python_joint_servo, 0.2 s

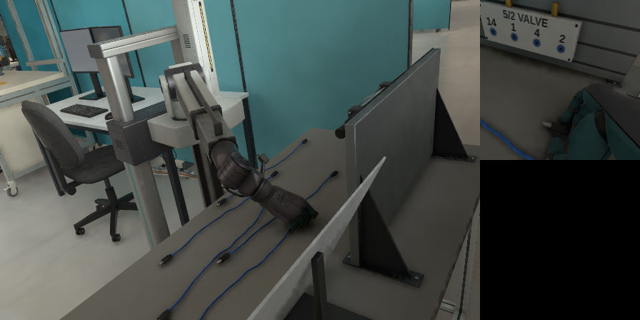R joints 28 79 148 45 -65 -39, 695 -166 -3, -5 47 -88, 99 11 0, 10, tips 17 27 104, 18 68 104, 6 36 87, -9 32 78, -19 33 70. Torso joints 633. Base. Camera 1267 -832 592, -69 59 -42, 69 71 -15
arm.servo_j([0.480, 1.383, 0.148, 0.793, -1.140, -0.679])
arm.gripper.move(0.010)
arm.move_thumb(0.017, 0.027, 0.104)
arm.move_index(0.018, 0.068, 0.104)
arm.move_middle(0.006, 0.036, 0.087)
arm.move_ring(-0.009, 0.032, 0.078)
arm.move_little(-0.019, 0.033, 0.070)
torso.move(0.633)
base.move(0.000, 0.000, 0.000)

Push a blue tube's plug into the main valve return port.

arm.servo_j([0.478, 1.380, 0.148, 0.791, -1.138, -0.679])
arm.gripper.move(0.005)
arm.move_thumb(0.017, 0.032, 0.104)
arm.move_index(0.018, 0.064, 0.104)
arm.move_little(-0.018, 0.033, 0.070)
